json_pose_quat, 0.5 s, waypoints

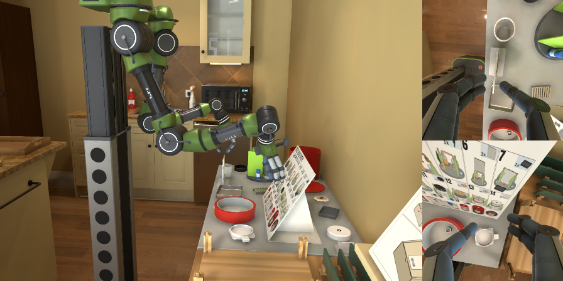R 589 -215 232, 27 -1 -96, 35 -93 10, 51, tips 0 -35 145, 12 33 146, -12 34 147. L 363 332 186, -9 0 -100, 100 -1 -9, 23, tips 0 21 146, 12 -19 146, -12 -19 147. Base. Camera 492 -1452 656, -11 97 -23, 99 11 1
{"right": {"position": [0.589, -0.215, 0.232], "rotation": [0.028, 0.974, 0.181, 0.135], "gripper": 0.051, "thumb": [0.000, -0.035, 0.145], "index": [0.012, 0.033, 0.146], "middle": [-0.012, 0.034, 0.147]}, "left": {"position": [0.363, 0.332, 0.186], "rotation": [0.034, -0.711, -0.702, 0.032], "gripper": 0.023, "thumb": [0.000, 0.021, 0.146], "index": [0.012, -0.019, 0.146], "middle": [-0.012, -0.019, 0.147]}, "base": [0.000, 0.000, 0.000]}

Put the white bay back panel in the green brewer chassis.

{"right": {"position": [0.589, -0.214, 0.232], "index": [0.012, 0.032, 0.147]}, "left": {"position": [0.363, 0.334, 0.138], "rotation": [0.034, -0.708, -0.704, 0.033], "gripper": 0.022, "thumb": [0.000, 0.020, 0.145], "middle": [-0.012, -0.019, 0.146]}}
